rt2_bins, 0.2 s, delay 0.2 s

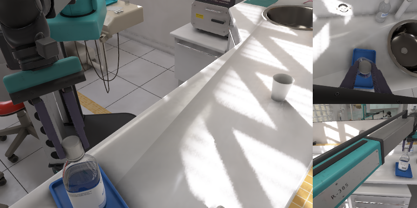R 201 -865 207, 20 -34 -92, -87 -50 0, 37. Camera 364 -1238 596, 1 79 -62, 100 -5 -4

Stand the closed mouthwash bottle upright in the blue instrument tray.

0 128 128 128 128 128 128 113
